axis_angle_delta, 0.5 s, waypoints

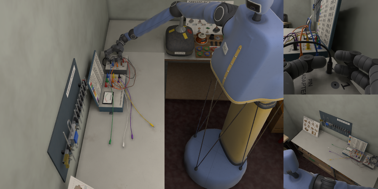R 763 -651 894, 60 80 -7, 80 -60 1, 15, tips 0 -20 158, 15 17 160, -15 18 160. Base. Camera 898 1048 2503, -14 -62 -77, -97 24 -2

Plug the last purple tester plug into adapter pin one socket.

position: -3.4 4.4 8.0; rotation: -0.59 -0.65 0.47 8.6; gripper: 2.3; thumb: 0.0 -0.4 0.0; index: 0.0 0.5 0.0; middle: 0.0 0.4 0.0
base: 0.0 0.0 0.1
